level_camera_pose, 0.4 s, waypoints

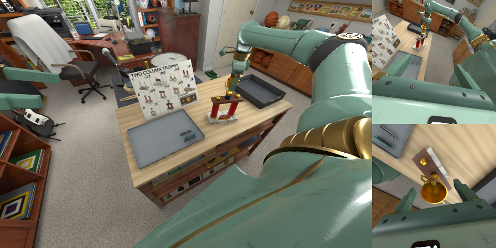R 242 350 586, -1 100 0, 22 0 98, 94. L -268 131 203, 85 37 39, 47 -15 -87, 110. Camera 619, 0 76 65, 100 0 0
R561587397499600500522500598094 L433533301585537539547485413110

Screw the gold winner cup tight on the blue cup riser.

R560587397499600500520500598104
